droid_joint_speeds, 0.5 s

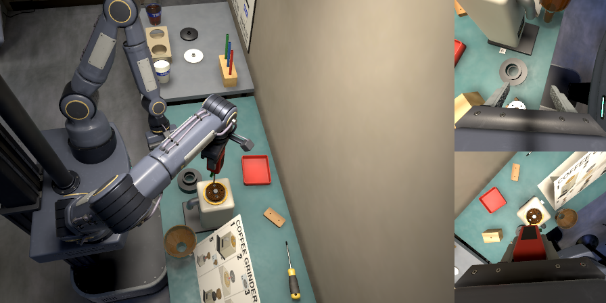R joints 2 29 38 86 -34 85 -103, 454 -99 389, -1 0 -100, -57 -82 0, 42. L joints -2 34 6 138 28 3 79, 314 68 148, 9 -43 -90, -98 -19 0, 84. Torso joints 576. Base. Camera 338 -600 1281, 15 50 -85, 98 -20 5

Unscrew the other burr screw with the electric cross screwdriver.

[0.01, 0.02, -0.01, 0.02, -0.01, -0.04, 0.00, 0.71, 0.00, 0.00, 0.00, 0.00, 0.00, 0.00, 0.00, 0.24, 0.000, 0.000, 0.000, 0.000]
